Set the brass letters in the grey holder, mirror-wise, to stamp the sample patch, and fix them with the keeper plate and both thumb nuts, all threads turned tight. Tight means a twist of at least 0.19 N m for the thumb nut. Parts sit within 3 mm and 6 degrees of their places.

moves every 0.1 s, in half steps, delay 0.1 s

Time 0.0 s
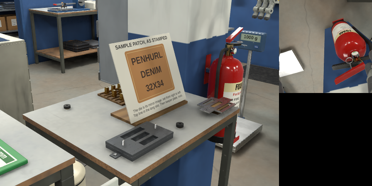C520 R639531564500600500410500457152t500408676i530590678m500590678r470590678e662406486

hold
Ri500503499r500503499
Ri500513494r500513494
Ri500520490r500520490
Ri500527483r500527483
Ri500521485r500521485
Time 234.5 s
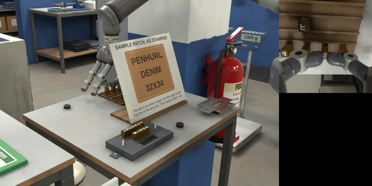C520 R474601543500600500428500430005t500484658i530615665m500512660r470618663e544487490

R500498500
R500496500
R500494500
R502488500i500499501m500496498
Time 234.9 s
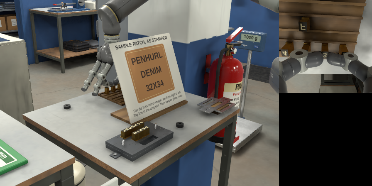C520 R474600543500600500428500430005t500484658i530611667m500512661r470617663e544487490

R502480500
R500470500
R500462498
R500460498
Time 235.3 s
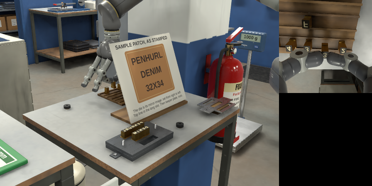C520 R474594543500600500429500430005t500484658i530610668m500512661r470617663e546483489

R500462500
R500476500
hold
hold
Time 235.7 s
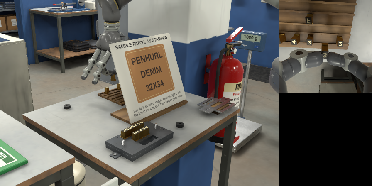C520 R474589542500600500428500430005t500484658i530610668m500512661r470617663e546481488

hold
R492486490
R481476479
R465482459500498502500
R454496444502498502500
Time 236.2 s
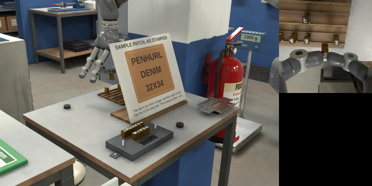C520 R471586539500600500429500430005t500484658i530610668m500512661r470617663e545479485

R446504432502500502500
R439506422502500502500
R441506416
R447506414502498504500
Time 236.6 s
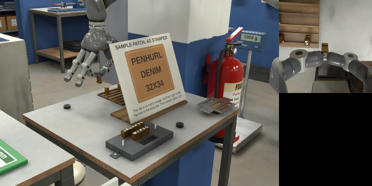C520 R458587523498600501429500430005t500484658i530610668m500512661r470617663e538480477

R453506412
R461502407500498504500
R473502403
R486500398502500502500
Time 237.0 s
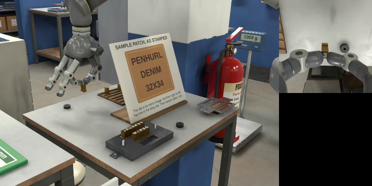C520 R448588503496600502430499429005t500484658i530610668m500512661r470617663e534477468

R500498398502500504500
R512498399
R527496403500498502500
R537496407500498502500
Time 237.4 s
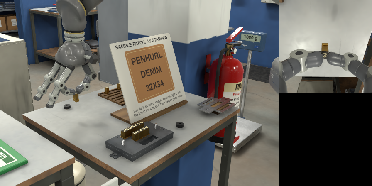C520 R449588481494600504430498429005t500484658i530610668m500512661r470617663e536467457

R549496410500498502500
R559496418502498502500
R569494427502500502500
R578494435500500502500
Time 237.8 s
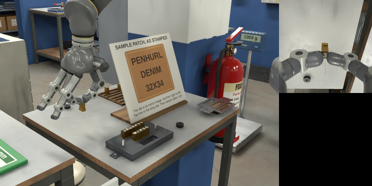C520 R460587461492600505431498428005t500484658i530610668m500512661r470617663e543454447

R586492445500498502500
R590492455
R595492463500500500500
R595492469502500500500
